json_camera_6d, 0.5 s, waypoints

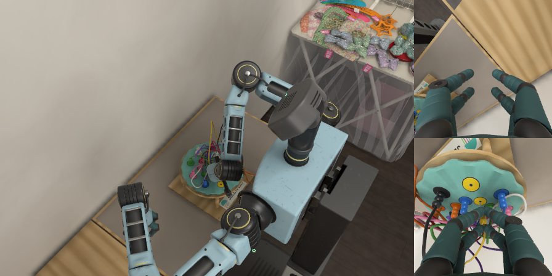R 21 124 1414, -23 10 97, -92 31 -25, 0, tips 19 -3 132, 19 7 133, -19 9 132, -19 -5 133. L -206 292 1203, 0 61 79, -98 15 -12, 30, tips 18 23 131, 19 -23 131, -19 -23 131, -19 23 131. Base. Camera 1360, 0 -61 -79
{"right": {"position": [0.021, 0.124, 1.414], "rotation": [0.327, 0.945, -0.015, -0.916, 0.313, -0.250], "gripper": 0.000, "thumb": [0.019, -0.003, 0.132], "index": [0.019, 0.007, 0.133], "middle": [-0.019, 0.009, 0.132], "ring": [-0.019, -0.005, 0.133]}, "left": {"position": [-0.206, 0.292, 1.203], "rotation": [0.187, 0.776, -0.602, -0.982, 0.146, -0.118], "gripper": 0.030, "thumb": [0.018, 0.023, 0.131], "index": [0.019, -0.023, 0.131], "middle": [-0.019, -0.023, 0.131], "ring": [-0.019, 0.023, 0.131]}, "base": [0.000, 0.000, 0.000]}

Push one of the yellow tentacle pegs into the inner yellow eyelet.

{"right": {"position": [0.021, 0.129, 1.423], "rotation": [0.327, 0.945, -0.015, -0.916, 0.313, -0.250], "gripper": 0.000, "thumb": [0.019, 0.020, 0.118], "index": [0.019, -0.028, 0.109], "middle": [-0.019, -0.026, 0.109], "ring": [-0.019, 0.029, 0.109]}, "left": {"position": [-0.206, 0.292, 1.203], "rotation": [0.187, 0.776, -0.603, -0.982, 0.146, -0.118], "gripper": 0.030, "thumb": [0.018, 0.023, 0.131], "index": [0.019, -0.023, 0.131], "middle": [-0.019, -0.023, 0.131], "ring": [-0.019, 0.023, 0.131]}, "base": [0.000, 0.000, 0.000]}
